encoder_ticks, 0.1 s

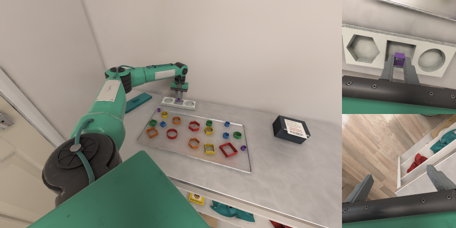R joints 145 80 -123 117 -73 105 -144, 430 -444 265, 0 0 -100, 0 100 0, 110. L joints 88 61 -95 66 92 -84 38, 650 578 51, -1 0 -100, -55 84 0, 19. Torso joints 553. Base. Head 48 41. Camera 111 63 552, 51 56 -66, 74 -67 0
3692,2959,647,3379,1220,3237,415,110,3048,2744,969,2801,3095,1096,2481,19,553,0,0,2048,2593,2512

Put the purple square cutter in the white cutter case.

3692,2959,647,3379,1220,3238,415,110,3042,2744,969,2801,3095,1101,2481,15,553,0,0,2048,2592,2512
